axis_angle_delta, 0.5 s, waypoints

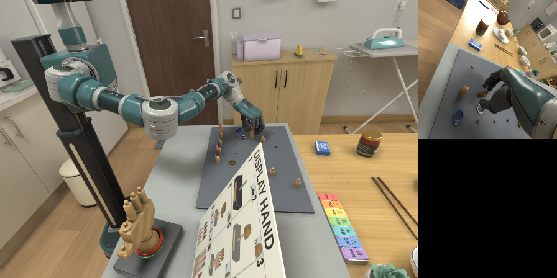R 669 -100 47, 0 0 -100, 87 -49 1, 26, tips 15 26 125, 24 68 126, 6 67 125, -10 40 66, -21 39 60. Base. Camera 498 -838 513, -1 83 -55, 100 -5 -9

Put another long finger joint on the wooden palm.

position: 0.0 0.0 -1.5; rotation: -0.81 -0.59 -0.02 0.4; gripper: 2.4; thumb: 0.0 0.3 -0.1; index: 0.0 -0.3 -0.1; middle: 0.0 -0.2 0.0; ring: 0.0 0.0 0.0; little: 0.1 0.0 0.0
base: 0.0 0.0 0.0
